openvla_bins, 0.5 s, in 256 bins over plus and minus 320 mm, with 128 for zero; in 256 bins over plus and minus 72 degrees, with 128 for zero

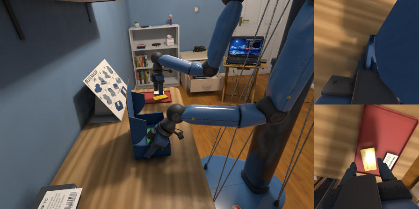R 9 -91 1144, 5 87 50, -43 -43 79, 63. L -40 206 721, -51 77 38, -9 -49 87, 13. Base. Camera 565, -7 -86 -50

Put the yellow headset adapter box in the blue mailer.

128 127 131 127 129 128 172 128 128 128 128 128 128 0 128 128 128
